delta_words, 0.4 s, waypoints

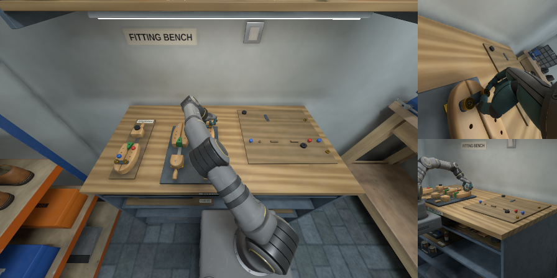R 8 562 571, 0 100 0, 89 0 45, 6, tips 15 25 90, 15 51 92, 5 37 53. Base. Head 0 49. Camera 622, 0 76 65, 100 0 0

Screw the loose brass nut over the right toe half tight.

R left 1 up 2 ccw 3 close 2t499500500i500499500m500500500 B500500500
